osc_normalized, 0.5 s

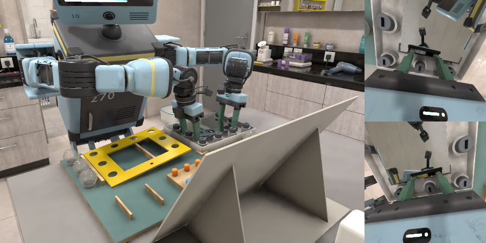R 415 147 36, -1 16 -99, 100 6 0, 58. L 404 327 34, 0 -15 -99, -100 -6 0, 57. Base. Camera 1111 -360 420, -77 52 -37, 56 83 0

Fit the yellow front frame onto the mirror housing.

[0.015, -0.078, 0.191, -0.025, -0.010, 0.038, -0.06, 0.005, 0.068, 0.186, 0.032, 0.005, 0.045, -0.04, 0.000, 0.000, 0.000]
